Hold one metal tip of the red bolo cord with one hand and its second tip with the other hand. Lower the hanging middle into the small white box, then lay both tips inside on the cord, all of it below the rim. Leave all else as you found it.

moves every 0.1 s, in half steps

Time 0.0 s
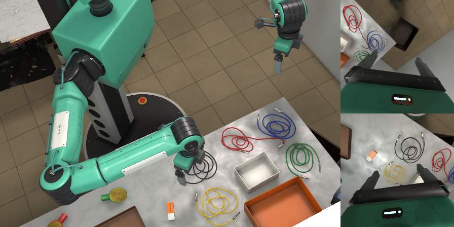C557 R482828408500600501547500588110e393784382 L562809494501600500546500589110e538767583

R500498503500500500460 L500498503500500500460
R509498508499500498460 L498498491500496500460
R524498517498498497460 L496498475498488501460
R545498528496494495460 L494500451500476503460
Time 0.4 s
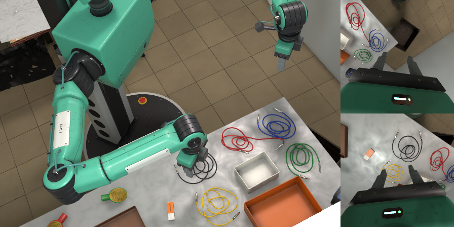C557 R484828409501600500547500588064e395784382 L562808492500600500543500590060e537767581

R568500541495492494460 L493502424501464504464
R584502548495492491469 L491506405502456506500
R590504554496490488500e587490523 L491512398502450506500
R590508554496490488500e585490527 L489520399499446506500
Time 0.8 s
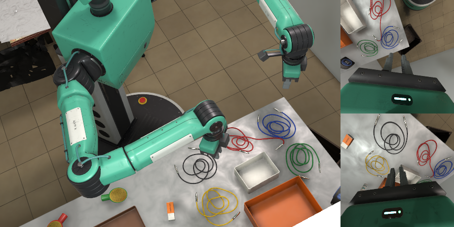C557 R505829420508600496540500592013e412782386 L560811468495600501506500600024e533768558

R588514553494490487500 L490528403499444506500
R581524551494490487500 L494544411499444506500
R573534544494490487500 L491562418498444507500
R560542537494490487500 L494578434497448505500
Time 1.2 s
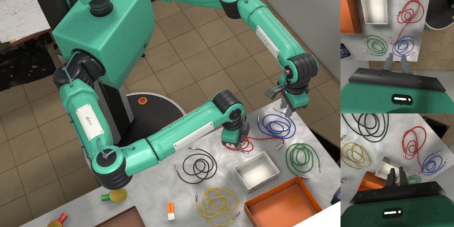C557 R522836430517598493533501595013e428783391 L559822449489599497464499593024e524776536

R545550528496490488500 L494590451497454502500
R532552521498492491500 L495596468497462502500
R518554514499494493500 L496596482497472502500
R510550510499496493500 L498588491498482501500
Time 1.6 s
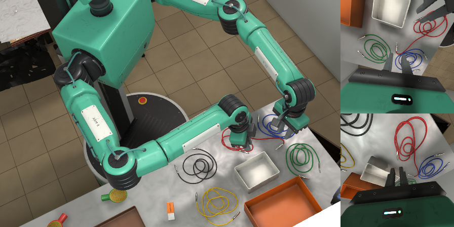C557 R529848434524597493527500596013e433789393 L558843441489599493441499581024e522788529

R504540505 L499572498497488500500
R500530503 L497552502497492500500
R500518503 L499534506
R500508503 L498518504
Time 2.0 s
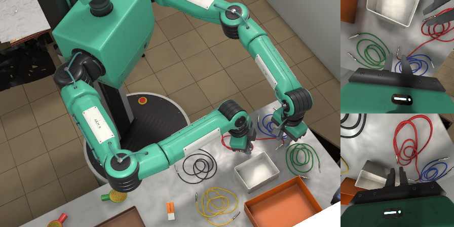C557 R529854434525597493527500596013e433793393 L559854441489599491438500578024e523795530

hold
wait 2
R500498503
hold
R498498504 L498496507
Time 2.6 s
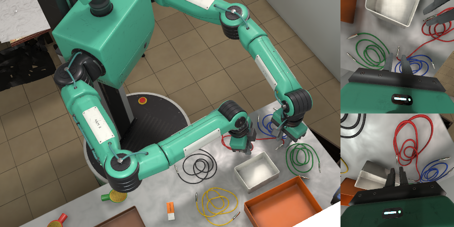C557 R529855434525597493527500596013e433793393 L558855441489599491438500578024e523795530

R498496507
L498496507
hold
hold
hold
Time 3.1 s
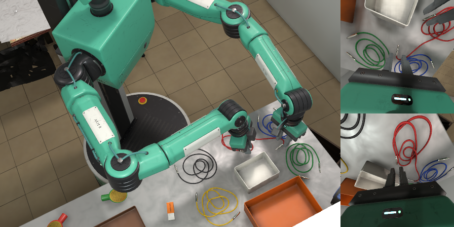C557 R529854435525597493527500596013e433793393 L558854441489599491438500578024e524795531

R500500500499500498487
R503502500 L495500504
R504504499500502500500 L494502502
R504504499500504500500 L494502502
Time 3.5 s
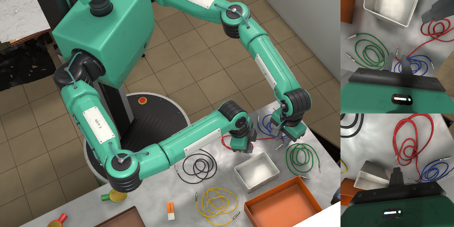C557 R530855434525597493528500596000e434794393 L558855441489599491438500578024e524795531

R504504499500504500500 L494500502
R504504499500504500500 L495500504
R504504499500504500500 L495500504
R504504499500504500500 L494502502
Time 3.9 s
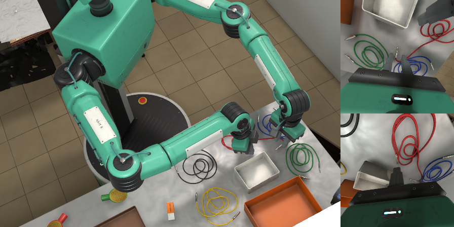C557 R531857433525597492531500595000e435794394 L557856441489599491438500578024e524795531

R504504499498504501500 L494502502
R506504498498504501500 L494502502
R504504499500504500500 L495502504
R501508502 L495506504
